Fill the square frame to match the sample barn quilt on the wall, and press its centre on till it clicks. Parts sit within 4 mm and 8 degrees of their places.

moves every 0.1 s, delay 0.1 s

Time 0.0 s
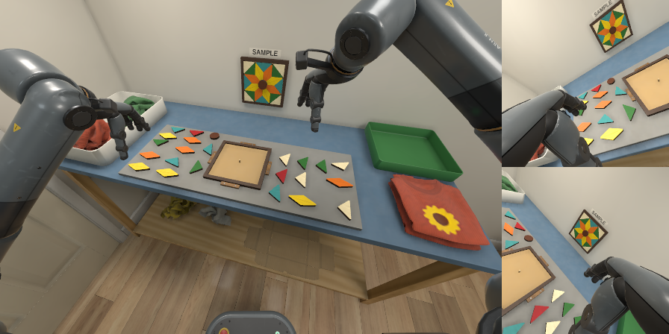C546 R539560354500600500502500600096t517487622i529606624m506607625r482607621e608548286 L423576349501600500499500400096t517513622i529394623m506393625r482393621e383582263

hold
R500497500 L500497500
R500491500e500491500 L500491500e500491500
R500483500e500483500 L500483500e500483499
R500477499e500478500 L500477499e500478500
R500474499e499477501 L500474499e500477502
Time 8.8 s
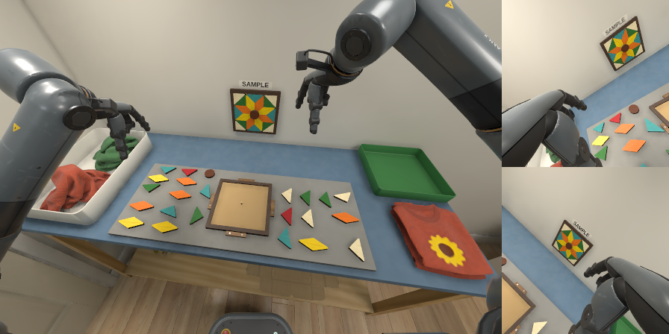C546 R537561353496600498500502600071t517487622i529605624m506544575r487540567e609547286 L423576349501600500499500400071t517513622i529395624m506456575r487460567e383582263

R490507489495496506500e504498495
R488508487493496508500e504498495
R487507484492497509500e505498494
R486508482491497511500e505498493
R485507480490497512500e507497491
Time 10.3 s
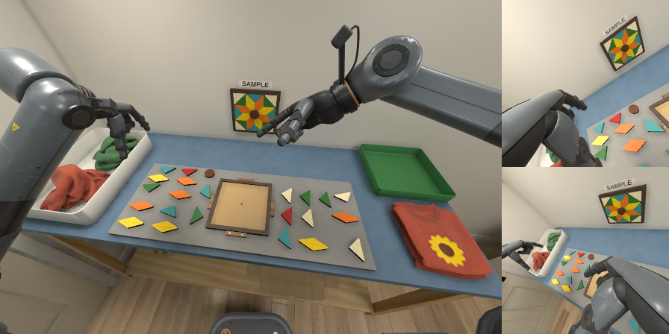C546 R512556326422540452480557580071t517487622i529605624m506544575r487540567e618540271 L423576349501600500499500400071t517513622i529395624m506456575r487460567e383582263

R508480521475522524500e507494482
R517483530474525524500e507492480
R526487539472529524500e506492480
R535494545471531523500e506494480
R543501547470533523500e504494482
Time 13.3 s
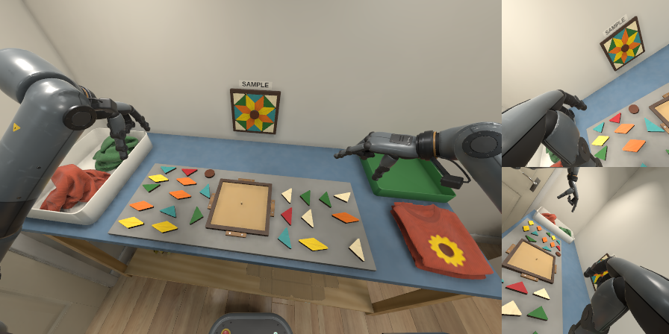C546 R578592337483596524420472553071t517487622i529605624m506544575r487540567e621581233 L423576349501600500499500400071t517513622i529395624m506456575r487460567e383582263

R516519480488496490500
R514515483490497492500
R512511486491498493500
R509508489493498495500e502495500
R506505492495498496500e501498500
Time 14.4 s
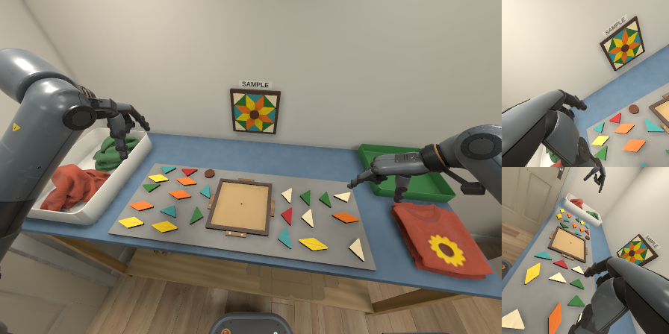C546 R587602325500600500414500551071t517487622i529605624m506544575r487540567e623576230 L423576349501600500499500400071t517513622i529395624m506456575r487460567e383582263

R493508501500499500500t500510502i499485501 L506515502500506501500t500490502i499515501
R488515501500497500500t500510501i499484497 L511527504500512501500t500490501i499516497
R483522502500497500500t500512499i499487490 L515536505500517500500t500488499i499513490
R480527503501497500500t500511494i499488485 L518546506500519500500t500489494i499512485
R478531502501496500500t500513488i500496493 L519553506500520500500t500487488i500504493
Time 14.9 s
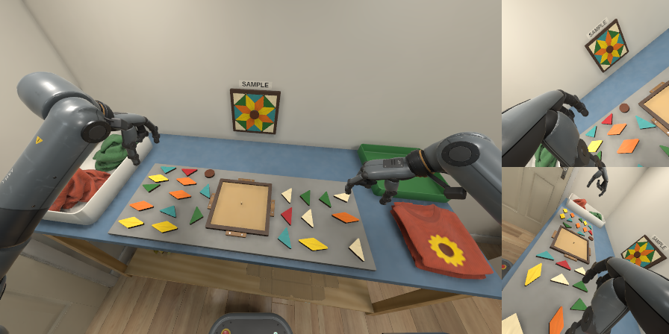C546 R582609325500600499412500548050t517499623i527586621m506544575r487540567e622578232 L428587350500600500481500402050t517501623i527414621m506456575r487460567e384586260

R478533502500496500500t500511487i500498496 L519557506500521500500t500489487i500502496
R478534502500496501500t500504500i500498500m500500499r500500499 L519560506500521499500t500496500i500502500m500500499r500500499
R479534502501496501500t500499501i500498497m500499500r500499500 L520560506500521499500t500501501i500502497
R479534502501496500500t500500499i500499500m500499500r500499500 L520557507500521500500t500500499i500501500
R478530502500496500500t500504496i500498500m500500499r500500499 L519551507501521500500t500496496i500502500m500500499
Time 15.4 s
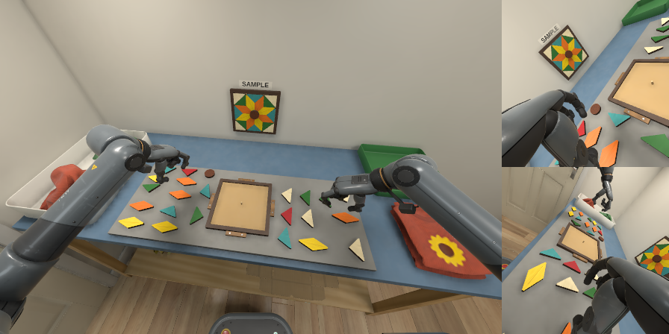C546 R570627327500600500409500541033t517512616i527578611m506544574r487540566e619584235 L439619353500600500445500417033t517488616i527422611m506456575r487460566e389595256

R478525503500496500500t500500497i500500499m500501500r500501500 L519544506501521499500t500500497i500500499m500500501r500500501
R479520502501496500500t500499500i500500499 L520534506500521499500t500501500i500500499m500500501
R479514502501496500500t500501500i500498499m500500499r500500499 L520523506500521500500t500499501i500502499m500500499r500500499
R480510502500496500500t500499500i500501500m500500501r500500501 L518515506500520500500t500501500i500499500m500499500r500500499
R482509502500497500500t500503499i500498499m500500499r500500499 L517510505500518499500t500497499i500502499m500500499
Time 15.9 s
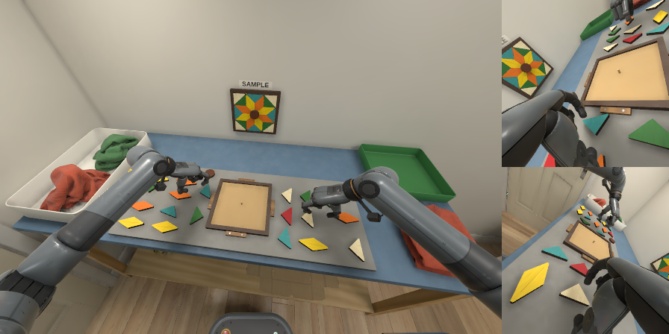C546 R558640329500600500406500534032t517513612i527578610m506544574r487540566e615591241 L450641356499600500416499445032t517487612i527422610m506456575r487460567e394598263

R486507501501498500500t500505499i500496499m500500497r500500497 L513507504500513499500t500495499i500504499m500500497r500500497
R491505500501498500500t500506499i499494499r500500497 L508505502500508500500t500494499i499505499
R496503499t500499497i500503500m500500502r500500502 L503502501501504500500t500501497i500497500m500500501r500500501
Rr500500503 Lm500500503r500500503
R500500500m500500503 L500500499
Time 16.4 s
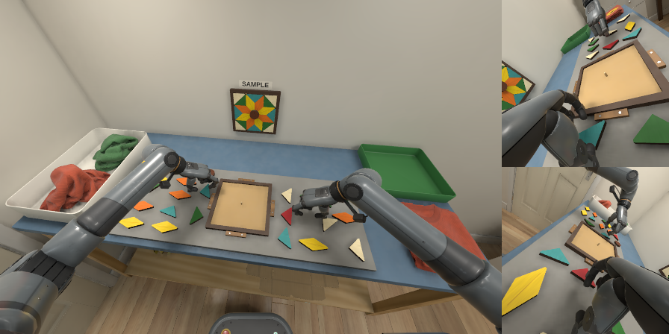C546 R552644329500600500405500530024t517518610i526573609m506544572r487540564e613594245 L456644358500600500406500465025t517482611i526426609m506456572r487460564e398597270

hold
R500499500t500502499i500497499
R500495500t500502500i500498500
R501490500t500504499i500496499m500500498r500500498
R504479502t500501500i500499500m500499500r500499500
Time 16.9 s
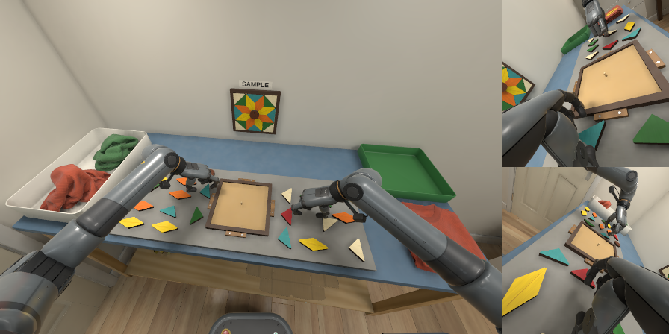C546 R552643329500600500405500530028t517516608i527577609m506544575r487540567e613594245 L456645358500600500406500465031t517486609i527421609m506456575r487460567e398597270

R509469504500498500500t500503499i500497499m500500499r500500499
R518467506499497500500t500501500i500499500m500500501r500500501
R525471509499496501500
R529475511500495501500t500499500
R530479512500495500500i500501500
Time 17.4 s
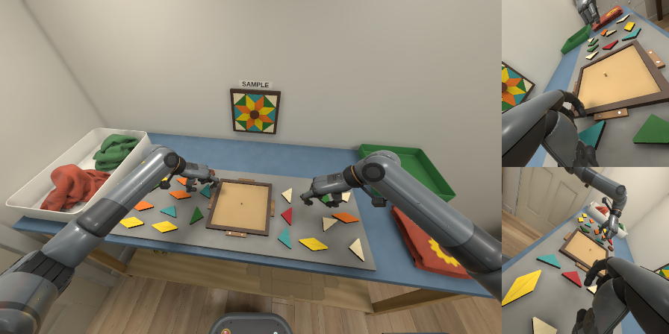C546 R559628332500600500403500526024t517518608i526574608m506544574r487540566e616587247 L456645358500600500406500465031t517486609i527421609m506456575r487460567e398597270

R529484511499495500500 L500500500
R527487510499495500500
R520491507500496499500
R512495504
R506498502
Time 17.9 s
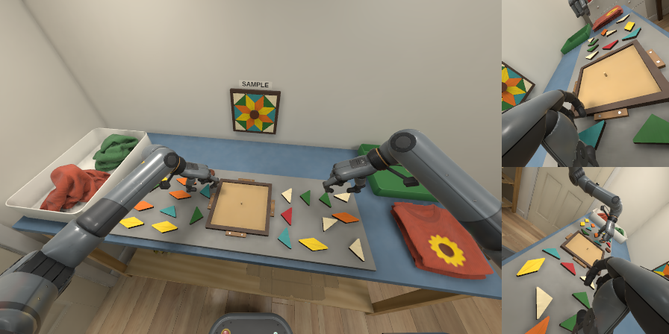C546 R574620337500600500401500517025t517518607i527575609m506544575r487540566e618582251 L456645358500600500406500465031t517486609i527421609m506456575r487460567e398597270

R502499501500500500500
hold
hold
R499507498500505500500t500497501i500503501
R497514495500512500500
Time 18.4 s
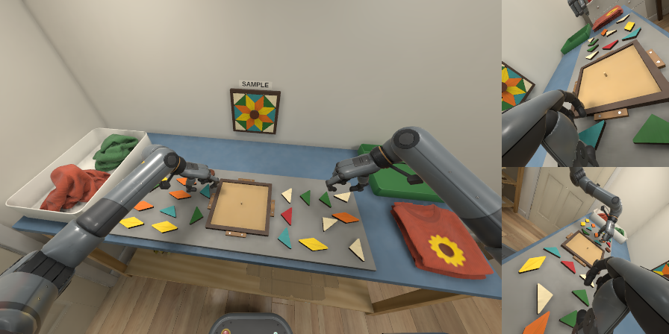C546 R575619338500600500402500518025t517517607i527575609m506544575r487540566e618582251 L456645358500600500406500465031t517486609i527421609m506456575r487460567e398597270

R496523490500522500500t500497501
R494530486500531499500
R493533483500536499500
R492533483500538500500e493516456
R491529484500537500500e485523460
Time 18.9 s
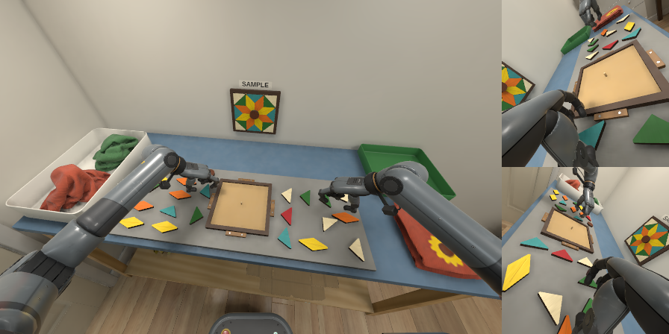C546 R573634331501600499424501565030t517514608i527578609m506544575r487540566e619585235 L456645358500600500406500465031t517486609i527421609m506456575r487460567e398597270

R492523486501534500500
R494515490501525500500
R496509493501516500500
R498504497501508499500
hold
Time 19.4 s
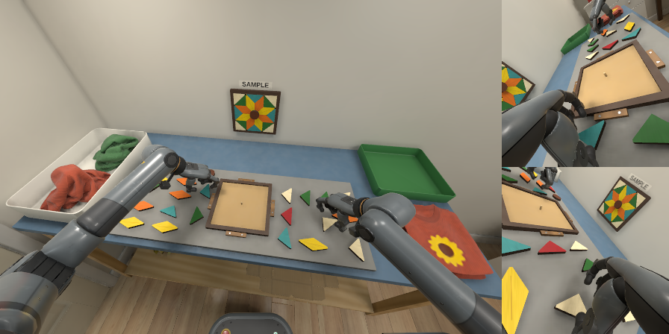C546 R570644326499600500462500593030t517514608i527578609m506544575r487540566e610597220 L456645358500600500406500465031t517486609i527421609m506456575r487460567e399598270

hold
R500501500
R500502500 L499502501
R501503500499501500500 L497504502499499500500
R501504500 L498504502
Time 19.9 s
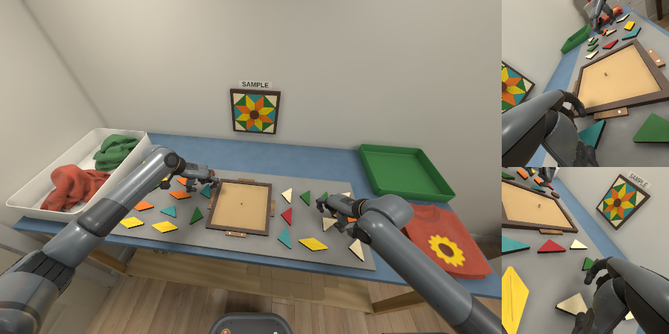C546 R570645326500600500463500593030t517514608i527578609m506544575r487540566e609597219 L455645358500600500406500465031t517486609i527421609m506456575r487460567e399598270

R501505500 L499504501
R500505500 L500505500
R500505499 L500505500
R500504500 L500505500
R500504500 L500504500
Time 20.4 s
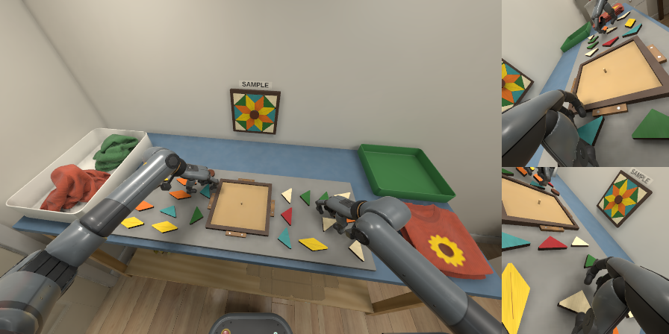C546 R570647325500600499464501593030t517514608i527578610m506544575r487540566e608598219 L455648359500600500407500464031t517486609i527421609m506456575r487460567e399598271

R500505500 L500504500
R500505500 L500505500
R500505500 L500505499
R500504500 L500505500
R500504499 L500505500
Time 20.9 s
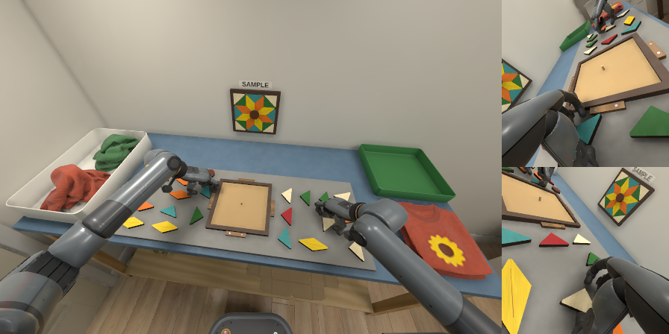C546 R570650326500600499464501593030t517514608i527578609m506544575r487540566e608599219 L455651359500600500407500464031t517486609i527421609m506456575r487460567e400599270

R500505500 L500504500
R500505500 L500504500
R500497500 L500500500
hold
hold
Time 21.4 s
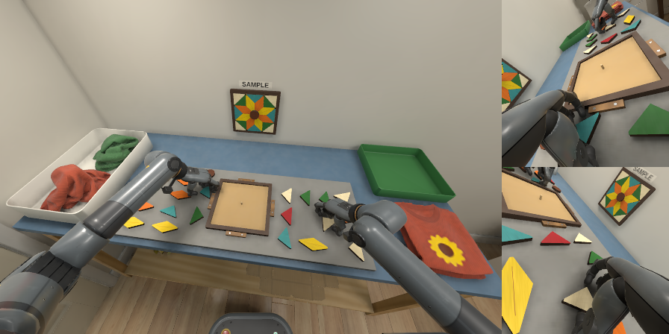C546 R570651325500600500464500593030t517514608i527578609m506544575r487540566e607599219 L455652359500600500407500464031t517486609i527421609m506456575r487460567e400599270

hold
R500500500
Li500501501
R500501500
R500503500501499501500
R500505500
R500505500
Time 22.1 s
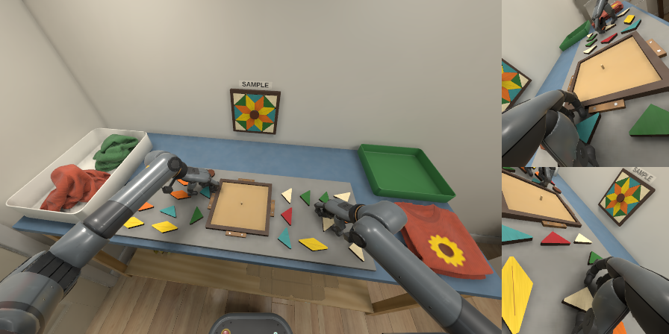C546 R570652325499600500463499593030t517514608i527578609m506544575r487540566e607599218 L455651359500600500407500464031t517486609i527422610m506456575r487460567e400599270

R500500500 L500500500
Ri500501500 Li500499499
hold
hold
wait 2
R500497500t500502499i500497499 L501499502t500498499i500502500
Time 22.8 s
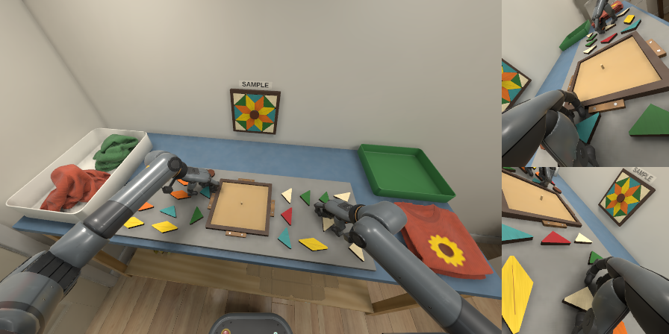C546 R570652325499600500463500593031t517514608i527579609m506544575r487540566e607599219 L455652359500600500407500464031t517486609i527421609m506456575r487460567e400599270

R500495500500500499500t500502500i500498500 L503499504t500498500
Rt500504499i500496499m500500498r500500499 Lt501496500i500504499m500500498r500500498
Rt500507499i499494499m500500497r500500497 Lt500498500i500501500m500500501r500500501
Rt500501500i500499500m500500501r500500501 Lt500498499i500502499m500500501r500500501
Rt500502500i500498500m500500501r500500501 Lt500497499i500504499m500500499r500500499
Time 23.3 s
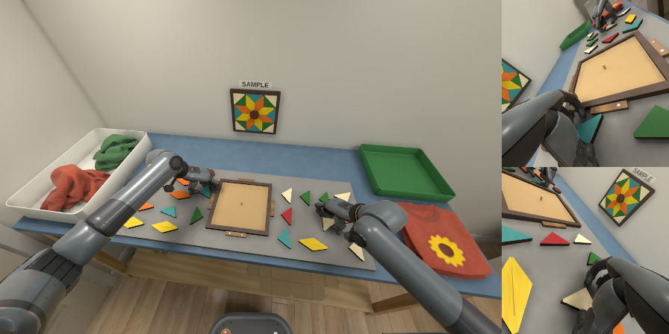C546 R570651325500600500463500593023t517519607i526573608m506544573r487540565e608599219 L456651360500600500407500464026t518483608i527424609m506456575r487460566e401599271

Rt500498500i500502501m500500502 Li500503500m500500499r500500499
Lt500493500i499507501m500501500r500500499
Lt500491500i500504501m500500501r500500501
Li500505500
Lt500502499i500502499
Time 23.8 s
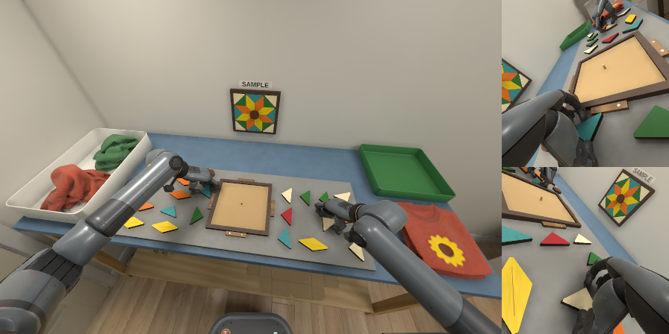C546 R570650325500600500463500593024t517518607i527575609m506544575r487540566e608599219 L456651360500600500407500464019t517478608i526429610m506457575r487460566e401599271

Lt501500499i500505498m500500498r500500499
Lt501498498i500507497m500500497r500500497
Lt501495499
L500499500t500493498i499507498m500500497r500500497
L500496500m500500497r500500497
L501491500501499500500m500500497r500500497
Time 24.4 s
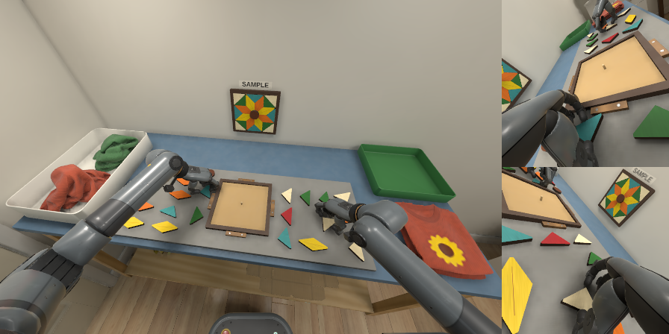C546 R570650325500600500463500593025t517518607i527575609m506544575r487540566e608599219 L456651360500600500407500464019t517479608i526431609m506456572r487460564e401599271

L505485501501495500500t501494498m500500497r500500497
L511482501500490500500
L522485502500480501500t502494498m500500497r500499497
L531492503500471501500
R501500500 L537497503500466500500m500500497r500499498
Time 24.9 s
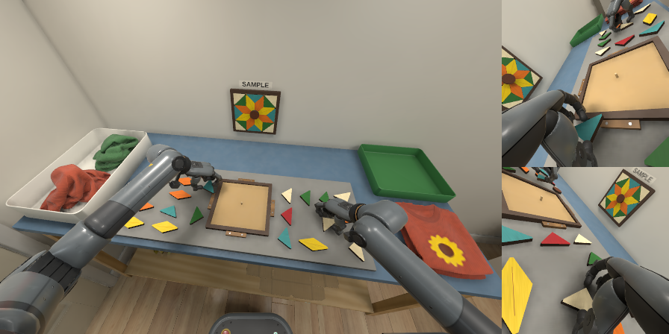C546 R570650325500600500463500593025t517518607i527575609m506544575r487540566e608599219 L461644360500600500414500449019t517478608i526430610m506456567r487460559e401600270

L540499503500464500500e534526496
L541501503501463500500m500499498r500499499e544526499
L541502503501464501500
L539504503501465501500
L536506503501468501500
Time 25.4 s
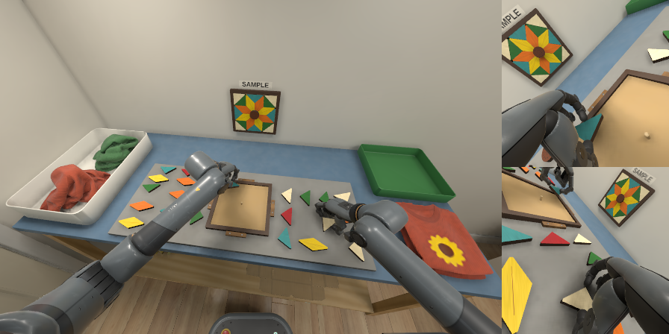C546 R570651325500600500463500593025t517518607i527575609m506544575r487540566e608599219 L482643362500600499465499407019t517478608i526430610m506455564r487458557e420612269

L527507501501476501500
L517506501501485501500e518500507
L508503500e505498506
L502501500500499500500
hold
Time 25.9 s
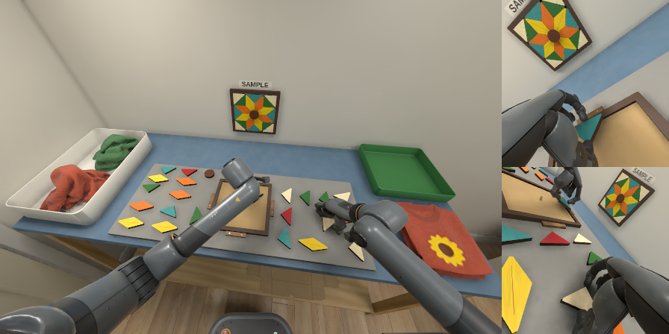C546 R570650325500600500463500593025t517518607i527575609m506544575r487540566e607599219 L495645363500600500502500400019t517478608i526430610m506455564r487458557e435614272

R500500500 L500500500500500500500
hold
L500501499500499500500
L500502499500498500500
L501503499
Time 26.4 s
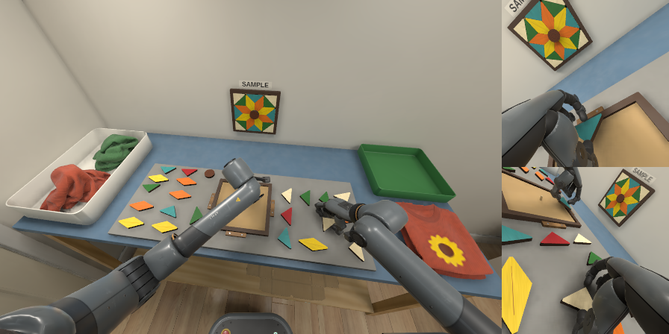C546 R570651325500600500463500593025t517518607i527575609m506544575r487540566e608599219 L495646363500600500503500400019t517478608i526430610m506455564r487458557e435614272

L501504499
L500505500
L499506500
L499504501
hold
